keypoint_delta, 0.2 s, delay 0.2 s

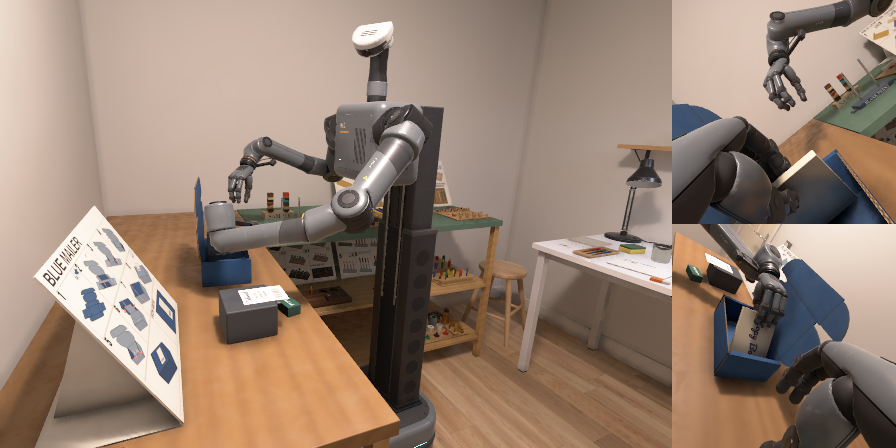R -348 279 1396, -4 98 -17, -31 -18 -93, 50, tips 17 14 123, 27 80 125, 6 80 124, -13 40 67. L -331 337 1122, -17 84 52, 25 55 -80, 4, tips 17 -39 123, 25 -60 124, 6 -59 123, -14 -57 120. Base. Camera 452, 1 25 97, 100 -4 0

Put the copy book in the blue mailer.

R500500500501501504499499496t500500500i500500500m500500500r500500501 L499511496507510479503507492t500504500i500496500m500497500r500495500 B500500500
